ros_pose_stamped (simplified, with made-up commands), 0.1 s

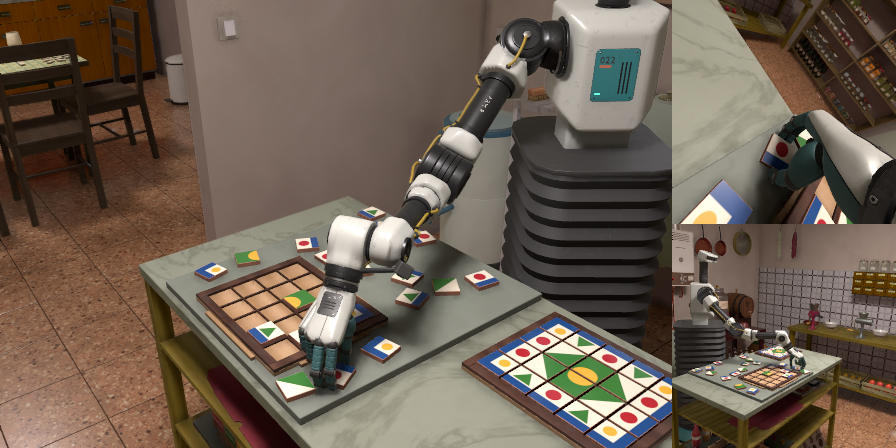R 582 -552 31, 0 0 -100, 93 -38 0, 48, tips 15 15 125, 24 78 126, 7 78 125, -10 40 66, -21 39 59. Base. Camera 1475 -466 751, -89 -8 -45, -7 100 -3
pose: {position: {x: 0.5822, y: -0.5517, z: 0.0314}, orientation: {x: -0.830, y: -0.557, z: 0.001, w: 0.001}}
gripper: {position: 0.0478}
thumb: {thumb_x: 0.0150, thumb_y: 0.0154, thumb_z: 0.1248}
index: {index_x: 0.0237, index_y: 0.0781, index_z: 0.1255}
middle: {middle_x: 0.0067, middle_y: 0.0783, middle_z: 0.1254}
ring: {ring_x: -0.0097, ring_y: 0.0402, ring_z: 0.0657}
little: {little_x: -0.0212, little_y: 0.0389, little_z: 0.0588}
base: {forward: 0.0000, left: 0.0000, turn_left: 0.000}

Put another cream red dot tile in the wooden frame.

pose: {position: {x: 0.5814, y: -0.5522, z: 0.0321}, orientation: {x: -0.830, y: -0.557, z: 0.001, w: 0.002}}
gripper: {position: 0.0318}
thumb: {thumb_x: 0.0159, thumb_y: 0.0268, thumb_z: 0.1229}
index: {index_x: 0.0232, index_y: 0.0737, index_z: 0.1245}
middle: {middle_x: 0.0057, middle_y: 0.0741, middle_z: 0.1244}
ring: {ring_x: -0.0098, ring_y: 0.0402, ring_z: 0.0631}
little: {little_x: -0.0201, little_y: 0.0386, little_z: 0.0560}
